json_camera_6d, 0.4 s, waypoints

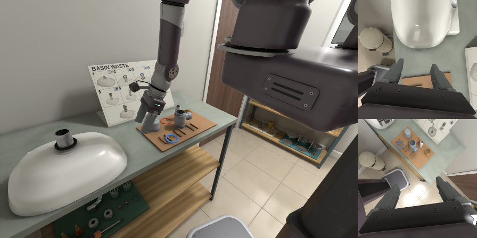R 337 -293 625, -48 70 53, -8 -63 77, 94. L -139 21 612, -44 85 28, -44 -48 76, 70. Camera 458, 6 -86 -50
{"right": {"position": [0.337, -0.293, 0.625], "rotation": [-0.876, -0.327, -0.354, -0.076, -0.631, 0.772], "gripper": 0.094}, "left": {"position": [-0.139, 0.021, 0.612], "rotation": [-0.784, -0.214, -0.583, -0.436, -0.479, 0.762], "gripper": 0.070}}

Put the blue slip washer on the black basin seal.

{"right": {"position": [0.338, -0.293, 0.625], "rotation": [-0.875, -0.328, -0.355, -0.076, -0.632, 0.772], "gripper": 0.094}, "left": {"position": [-0.024, 0.044, 0.709], "rotation": [-0.734, -0.558, -0.388, -0.065, -0.511, 0.857], "gripper": 0.070}}
